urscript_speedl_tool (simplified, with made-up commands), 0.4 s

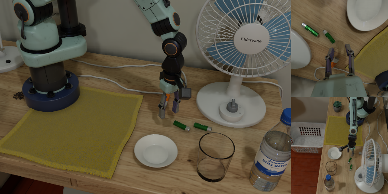R 72 525 604, 0 100 0, -84 0 -54, 34. Camera 582, 1 62 78, 100 -2 0

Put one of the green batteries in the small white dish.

speedl(in_tool([0.043, -0.031, 0.003, 0.00, 0.00, -0.56]), a=5)
rq_move(161)
